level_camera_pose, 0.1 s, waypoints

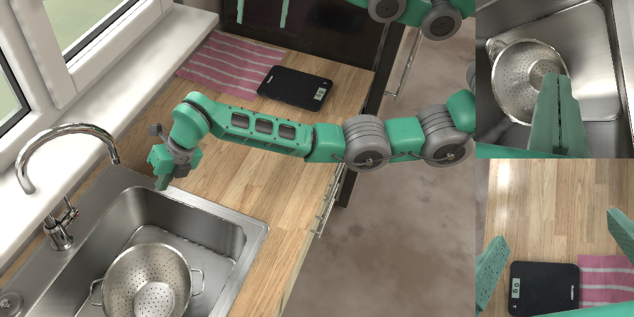R 58 653 1034, -12 81 -58, -98 -1 19, 104. L -194 852 628, -43 89 -12, 75 43 51, 0. Base. Camera 1886, -1 76 65, 100 1 0
R514663509488581442402499519104 L451713407457589488575543551000 B500500500

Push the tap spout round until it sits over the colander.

L444703414456589488575543551000
